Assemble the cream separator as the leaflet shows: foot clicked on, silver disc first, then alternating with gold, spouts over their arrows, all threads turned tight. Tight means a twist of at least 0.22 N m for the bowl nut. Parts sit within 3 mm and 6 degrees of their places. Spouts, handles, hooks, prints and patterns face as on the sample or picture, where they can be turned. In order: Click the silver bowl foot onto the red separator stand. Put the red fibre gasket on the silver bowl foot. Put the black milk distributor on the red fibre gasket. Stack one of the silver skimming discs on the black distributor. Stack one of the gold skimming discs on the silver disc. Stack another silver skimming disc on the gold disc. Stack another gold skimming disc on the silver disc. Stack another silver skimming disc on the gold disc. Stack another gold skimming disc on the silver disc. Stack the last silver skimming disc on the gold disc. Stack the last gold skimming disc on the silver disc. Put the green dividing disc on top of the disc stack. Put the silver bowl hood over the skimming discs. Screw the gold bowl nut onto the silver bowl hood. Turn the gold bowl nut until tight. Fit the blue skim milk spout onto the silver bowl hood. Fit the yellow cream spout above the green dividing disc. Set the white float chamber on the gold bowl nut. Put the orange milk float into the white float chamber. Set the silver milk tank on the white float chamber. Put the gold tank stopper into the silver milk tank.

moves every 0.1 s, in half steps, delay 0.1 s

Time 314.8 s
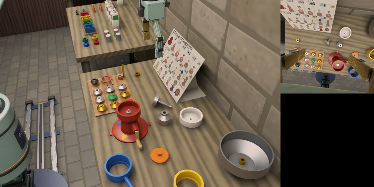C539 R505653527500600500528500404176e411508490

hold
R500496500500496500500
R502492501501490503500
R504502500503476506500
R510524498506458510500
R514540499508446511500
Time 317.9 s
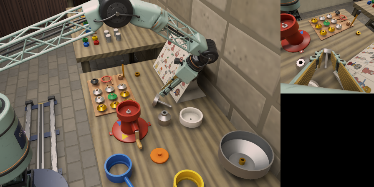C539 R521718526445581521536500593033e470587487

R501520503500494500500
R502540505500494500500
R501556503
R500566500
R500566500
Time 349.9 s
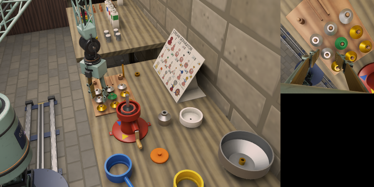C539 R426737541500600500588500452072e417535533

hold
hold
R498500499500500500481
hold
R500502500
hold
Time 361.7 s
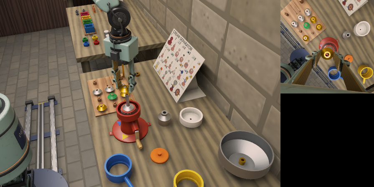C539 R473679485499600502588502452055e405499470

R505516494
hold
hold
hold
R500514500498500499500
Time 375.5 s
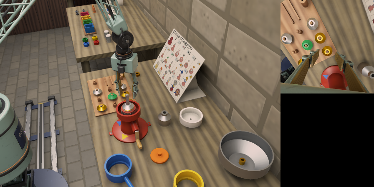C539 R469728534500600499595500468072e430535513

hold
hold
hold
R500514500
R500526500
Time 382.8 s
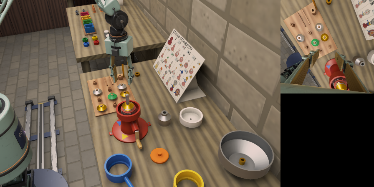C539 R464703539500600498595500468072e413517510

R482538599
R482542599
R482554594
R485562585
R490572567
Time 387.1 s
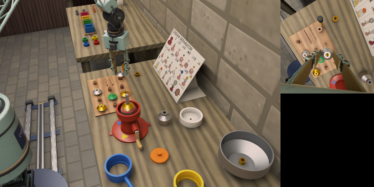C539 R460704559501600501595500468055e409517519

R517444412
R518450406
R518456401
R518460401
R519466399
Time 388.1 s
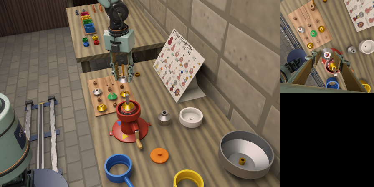C539 R469682507500600502595501468055e404501481

R519490399
R518498410
R513506437
R508512463
R504510484
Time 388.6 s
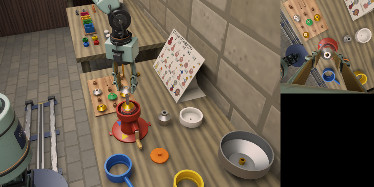C539 R473680485500600502595501468055e406500470

hold
hold
hold
R498512499
R498524499
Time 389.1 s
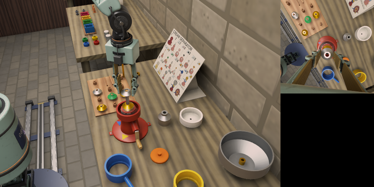C539 R473681484500600500595500468055e407501471

R500536500
R500540500
R500550500
R500558500
R502550501
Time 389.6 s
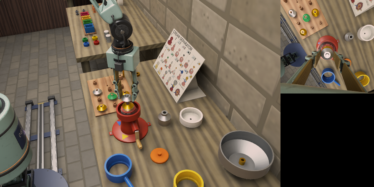C539 R473693484500600500595500468055e416507473

R500536500
R500522500
R500516500500500500516
R500508500500500500500
hold
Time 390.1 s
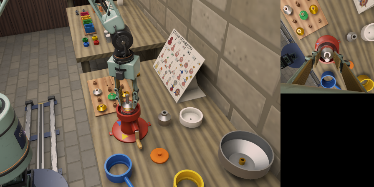C539 R473701484500600500595500468057e421511474

hold
hold
hold
R500488500
R499470502
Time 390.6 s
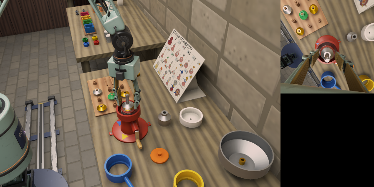C539 R473700484500600500595500468072e420511473

R496444503
R493424505
R481412515
R466418530
R447448549
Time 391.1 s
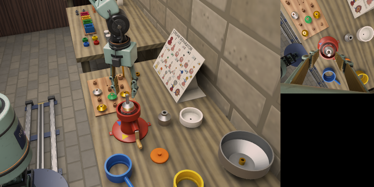C539 R469681488501600500595499468072e404499473

R432482564
R425516569
R426538567
R431552563
R434560560
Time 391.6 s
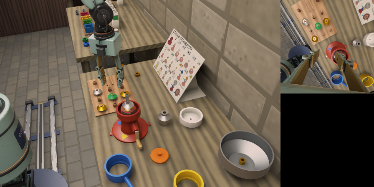C539 R451685505501600499595498468072e397497484

R435564559
R437570555
R445578548
R454586541
R465596531
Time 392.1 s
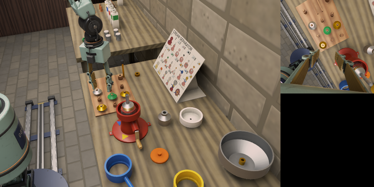C539 R436704518501600499595499468072e404507502

R473600522
R482598513
R488588510
R494562503
R497538501
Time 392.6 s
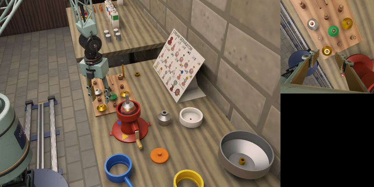C539 R432727522500600500595500468072e420525515

R498516499
hold
hold
R500500500
R500504500
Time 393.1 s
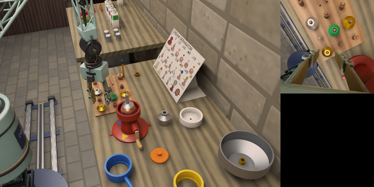C539 R432729522500600500595500468072e422527516

R500512500
R499524502
R499530502
R500530500
R501522498
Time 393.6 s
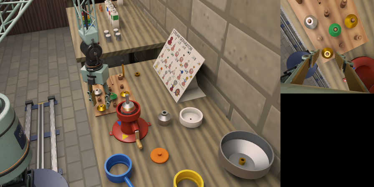C539 R432735522500600500595500468072e426533519

R500514500
hold
hold
hold
R500500500500500500481
hold
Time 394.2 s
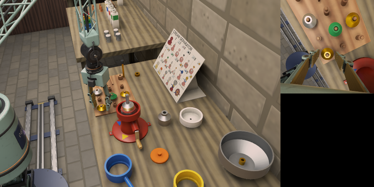C539 R432737522500600500595500468072e427535519

R500502500
hold
hold
hold
hold
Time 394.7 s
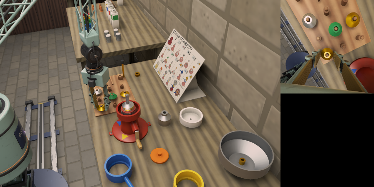C539 R432737522500600500595500468056e427535520

R500500500500500500496
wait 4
R500488500
R500470500
R501442498
R505420496
R509404491
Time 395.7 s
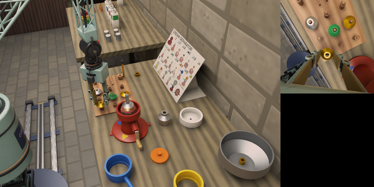C539 R432726522500600500595500468055e419524514

R516400486
R527400478
R536404469
R546412461
R552420453
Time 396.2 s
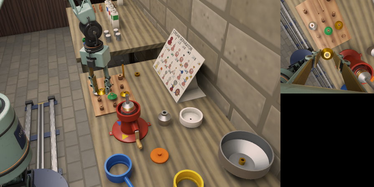C539 R440700515500600501595500468055e404504496

R559428448
R564436443
R568444439
R572450436
R573454434
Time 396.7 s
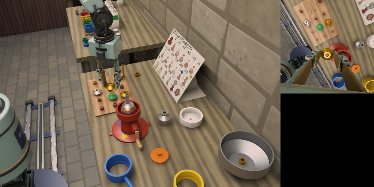C539 R456683500499600501595501468055e399497480

R576462434
R572480436
R565502441
R543520462
R520526483
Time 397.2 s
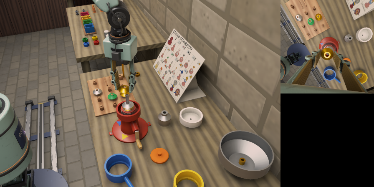C539 R473679485498600501595502468055e405499470

R505518498
hold
hold
hold
R501512498
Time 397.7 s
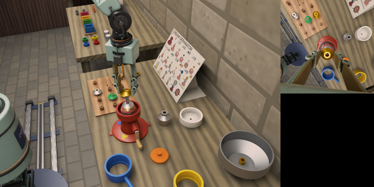C539 R473681484500600500595500468055e406500471

R501522498
R501534498
R500538500
R500548500
R500554500
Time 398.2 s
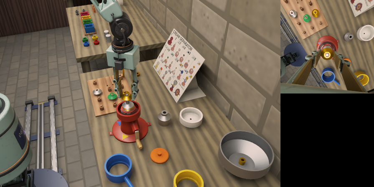C539 R473691484499600500595500468055e413505472

R500548500
R500534500
R500520500
R500512500500500500516
R500506500
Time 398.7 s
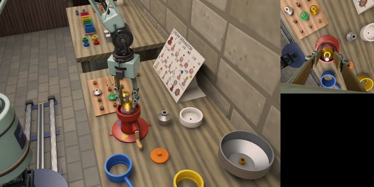C539 R473699484500600500595500468055e420510473

R500504500
hold
hold
hold
R500486500
R499470502
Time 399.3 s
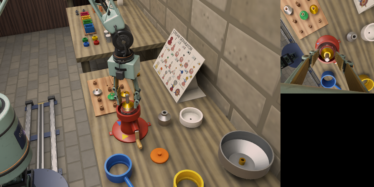C539 R473700484500600500595500468072e419510473

R495442504
R493424510
R482412525500500500500
R471418541
R456446563
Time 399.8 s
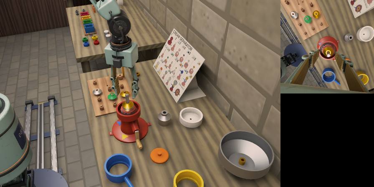C539 R471681488501600500595499468072e403498473

R446476578
R441506586
R439524586
R442538585
R442546580
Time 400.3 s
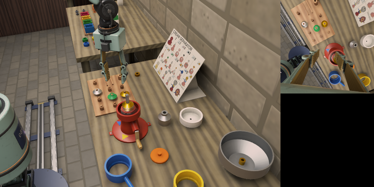C539 R456679509501600499595499468072e396497487

R443550578
R444554577
R447558576
R447560574
R447564571
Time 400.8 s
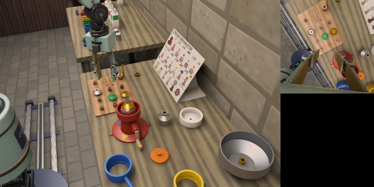C539 R442693529501600498595499468072e398504505

R447564571
R449566571
R449568571
R451572567
R455574564
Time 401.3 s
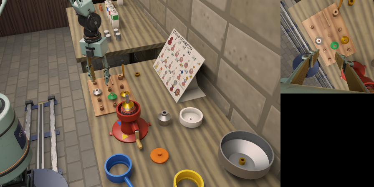C539 R429711548500600498595499468072e400516527

R459576556
R468572544
R479556527
R489538512
R495520502
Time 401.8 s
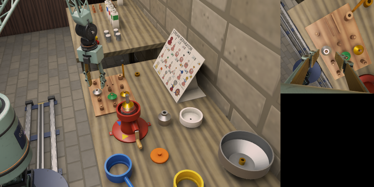C539 R421728559500600499595499468072e403529542

hold
hold
hold
R500512500
R500524500
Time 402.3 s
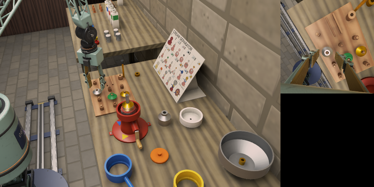C539 R421729560500600500595500468072e404530542

R501532503
R500530500
R500522500
R500514500
hold
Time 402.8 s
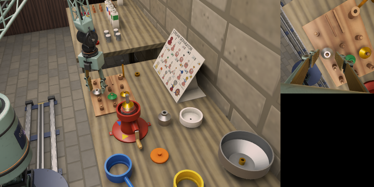C539 R421737560500600500595500468072e407536546

R500502500
hold
R500500500500500500481
R500500500
hold
hold
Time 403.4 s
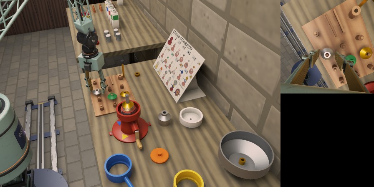C539 R421737560500600500595500468062e407536546

hold
hold
R500500500500500500496
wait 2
R500488500
R500470500
R502440496
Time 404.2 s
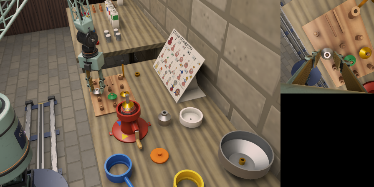C539 R421734560500600500595500468056e406533544

R506420489
R515406476
R527408462
R538414450
R543422439
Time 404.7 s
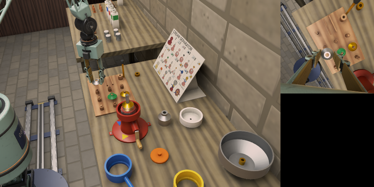C539 R426711552500600501595500468056e398514526

R550432431
R553438426
R556446423
R558450420
R559456418
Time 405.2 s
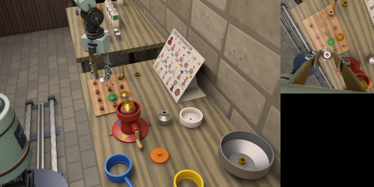C539 R440694532499600502595501468056e397503504

R560458416
R560462416
R561464414
R562466413
R562468413
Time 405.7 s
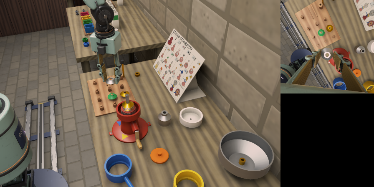C539 R455684510499600502595502468056e399498486

R564472414
R564478414
R560486416
R553496424
R539512448
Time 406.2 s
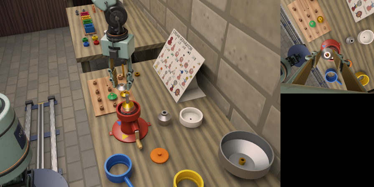C539 R471678488499600502595502468056e403499472

R521520473
R509516491
hold
R500502500
hold
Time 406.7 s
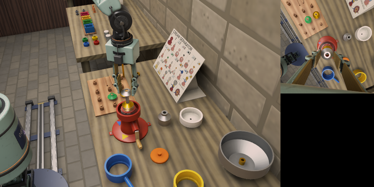C539 R473681484500600500595500468056e406500471

hold
R500510500
R498520499
R500532500
R500536500
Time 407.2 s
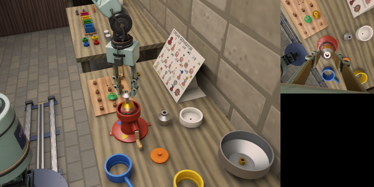C539 R473685484500600500595500468056e409502471

R500546500
R500552500
R500544500
R500532500
R500518500
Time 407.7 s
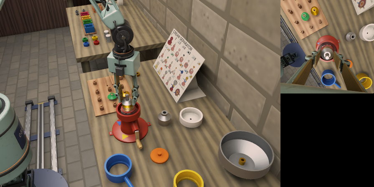C539 R473696484499600500595500468056e418509473

R500512500501500498516
R498506499
R500504500
hold
hold
